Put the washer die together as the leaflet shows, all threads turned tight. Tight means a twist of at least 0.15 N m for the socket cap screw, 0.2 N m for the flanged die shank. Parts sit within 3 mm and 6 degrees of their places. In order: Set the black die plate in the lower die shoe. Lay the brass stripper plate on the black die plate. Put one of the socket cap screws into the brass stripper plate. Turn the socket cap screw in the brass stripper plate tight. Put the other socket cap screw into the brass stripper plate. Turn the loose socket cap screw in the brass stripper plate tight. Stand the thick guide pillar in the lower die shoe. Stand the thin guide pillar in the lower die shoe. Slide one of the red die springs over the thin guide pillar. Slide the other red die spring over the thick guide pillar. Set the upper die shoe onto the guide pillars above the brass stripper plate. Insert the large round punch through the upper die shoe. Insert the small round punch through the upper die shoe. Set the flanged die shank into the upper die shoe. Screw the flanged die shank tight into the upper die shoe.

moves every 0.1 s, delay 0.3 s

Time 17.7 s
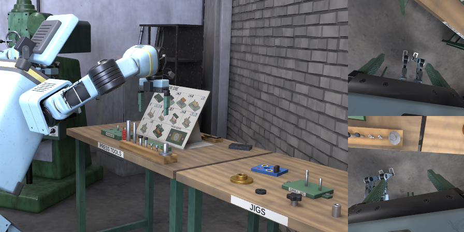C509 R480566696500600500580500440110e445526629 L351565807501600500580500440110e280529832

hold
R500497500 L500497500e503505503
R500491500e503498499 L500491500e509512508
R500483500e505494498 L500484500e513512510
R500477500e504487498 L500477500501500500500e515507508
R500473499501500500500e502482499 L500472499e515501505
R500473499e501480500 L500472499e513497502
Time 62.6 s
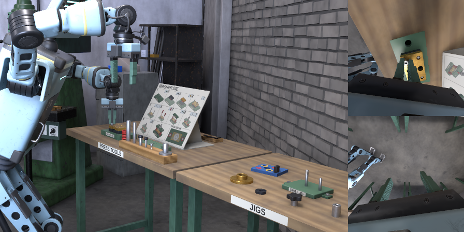C509 R457532640500600499578500437074e384490618 L424606846500600500600500504010e363540892

L501501499500560500500
L500501499499560500500
L500501499499560500500
L500501499500560500500
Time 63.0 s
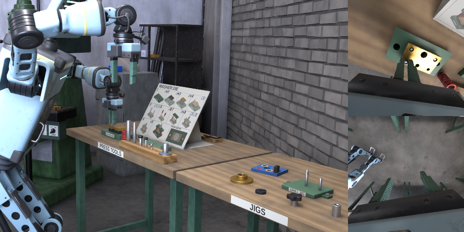C509 R457532640500600499578500437074e384490618 L424606846500600500565500424010e363540892

Re500501500 L500501499500552500511e501497500
L500501499500511500500
L500501500500468500500
L500500500500446500500
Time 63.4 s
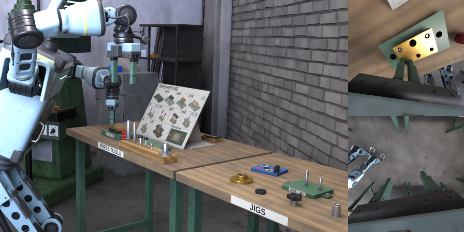C509 R457532640500600499578500437074e384490618 L424606846501600500482500402010e363540892

L500500500500441500500
L500500500500441500500
L500500501500441500500
L500500501500440500500
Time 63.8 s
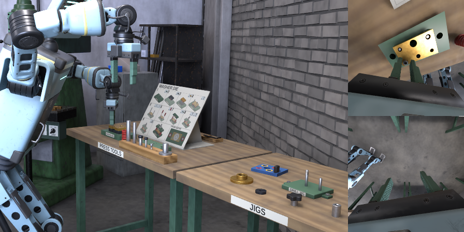C509 R457532640500600499578500437074e384490618 L424606846500600500509500400021e363540892

L500500500500440500500
L500500500500441500500
L500500500500441500500
L500500500500441500500
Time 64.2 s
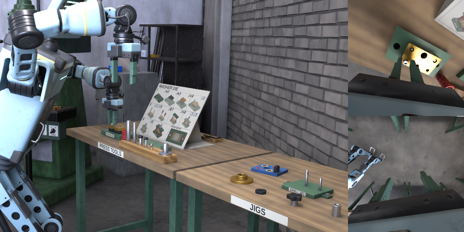C509 R457532640500600499578500437074e384490618 L424606846500600500583500444021e363540892

L500500500500441500500e500498501
L500500500500440500500
L500499500500440500500
L499500500500441500500
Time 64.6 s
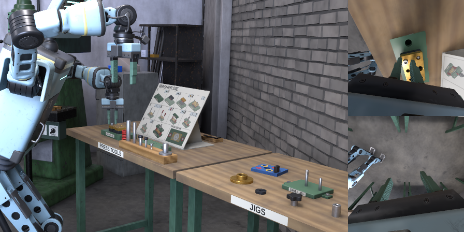C509 R457532640500600499578500437074e384490618 L424606846500600500596500529021e363540892

L500500500501441500500
L500500500501442500500
L500500500500441500500
L500500500500440500500
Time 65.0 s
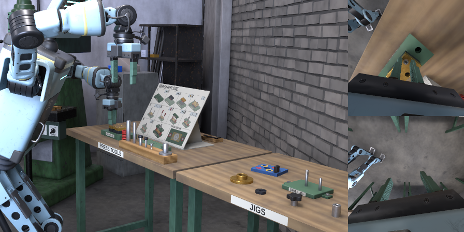C509 R457532640500600499578500437074e384490618 L424606846500600499537501593021e362540892

L500500500500440500500e501498501
L500500500500441500500
L501499500500441500500
L500500499500441500500
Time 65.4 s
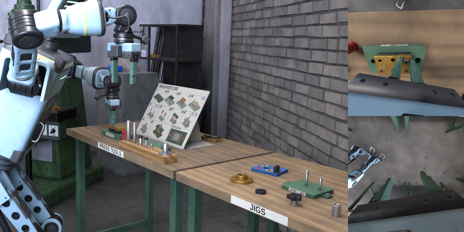C509 R457532640500600499578500437074e384490618 L424606846500600500452501588021e362540892

L500500500500441500500
L500500500500441500500
L500500500500449500479
L500500500500490500500
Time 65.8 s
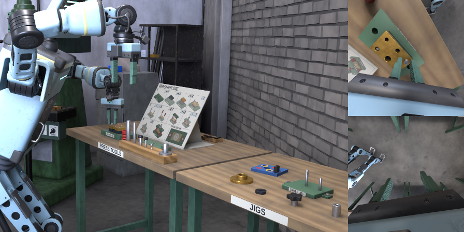C509 R457532640500600499578500437074e384490618 L424606846501600500402501518021e363540892

L500500500500534500500
L500501500500556500500
L500501500500559500500e501497500
L501501500500559500500
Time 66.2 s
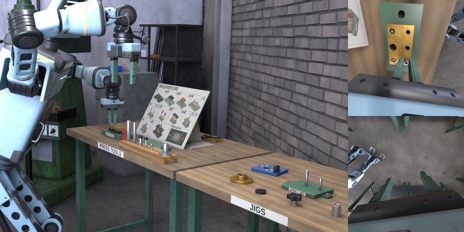C509 R457532640500600499578500437074e384490618 L424606846501600500408500461012e362540892

L501501500500560500500
L501501500500560500500
L501501500500559500500
L501501500500559500500
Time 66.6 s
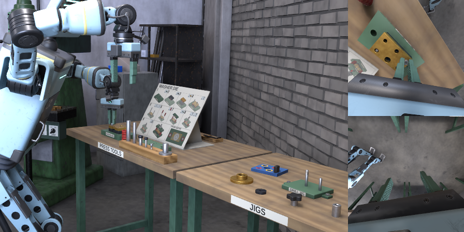C509 R457531640500600499578499437074e384489618 L424606846500600500410500543010e363539892

L501501500499559499500
L502501500499560499500
L502501499500559500500
L502501499500559500500
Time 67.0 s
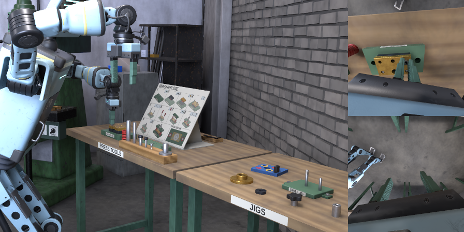C509 R457532640500600499578500437074e384489618 L424606846500600500477500597010e363540892

L501501499499560500500
L501501499499560500500
L501501499499560500500e501499501
L501501499499559500500
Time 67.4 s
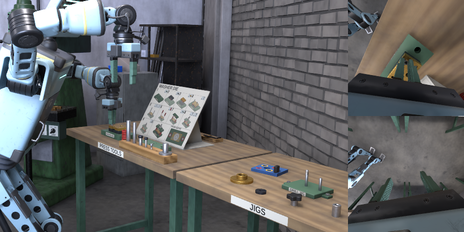C509 R457532640500600499578500437074e384489618 L424606846500600500561500579010e363540892

L501501498499558500500
L501501498499559500500
L500501498499559500500
L500501499499559500500
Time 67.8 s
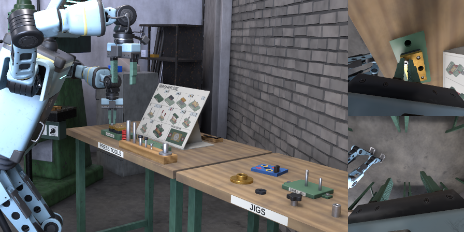C509 R457532640500600499578500437074e384490618 L424606846500600500600500502010e363540892

L500501499499559500500e501498501
L500501499500559500500
L500501499500560500500
L500501499500560500500
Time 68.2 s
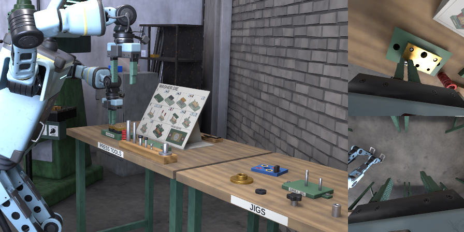C509 R457532640500600499578500437074e384490618 L424606846501600500565500424010e363540892

L500501499500555500500
L500501500500535500500
hold
L500501500500502501500
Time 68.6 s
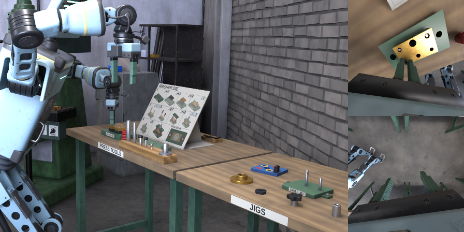C509 R457532640500600499578500437074e384490618 L424606846501600500482500402010e363540892

hold
hold
L500500500500475500511
L500500500500450500500
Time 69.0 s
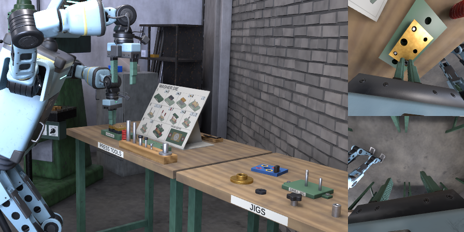C509 R457532640500600499578500437074e384490618 L424606846500600500452500412010e363540892

L500500500500441500500
L500500500500441500500
L500500500500441500500
L500500500500440500500
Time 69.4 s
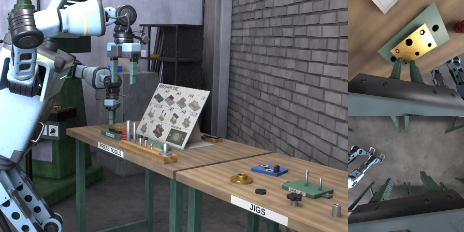C509 R457532640500600499578500437074e384490618 L424606846500600500487500401021e363540892

L500500500500440500500
L500500500500441500500
L500500500500441500500
L500500500500441500500
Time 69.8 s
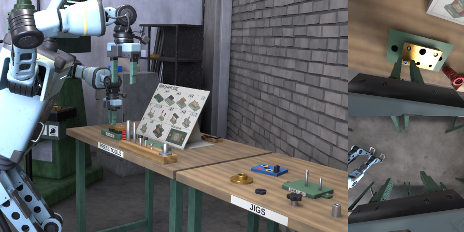C509 R457532640500600499578500437074e384490618 L424606846500600500569499427021e363540892

L500501500500441500500
L500500500500441500500
L500500500500441500500
L500500500501440500500e502497501
